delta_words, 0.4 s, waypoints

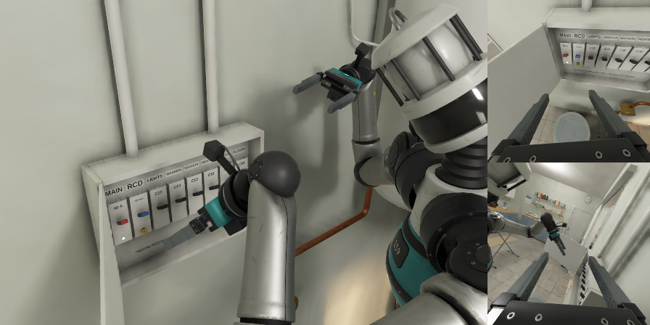R 153 259 840, -64 7 -76, -75 -29 60, 80. L -95 408 567, -59 68 42, 58 0 81, 80. Camera 1808, 0 44 90, 100 0 0

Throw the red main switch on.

done
